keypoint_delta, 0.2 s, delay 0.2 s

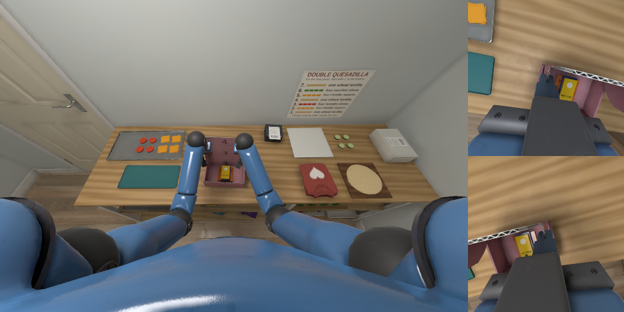R 52 709 476, 5 93 37, 99 -1 -12, 2. L -157 708 485, -1 93 38, 100 0 3, 2. Base. Head 0 57. Camera 910, 0 84 54, 100 0 0

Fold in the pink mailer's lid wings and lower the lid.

R496531438508467556499468557 L498531438497467556506468556 B500500500
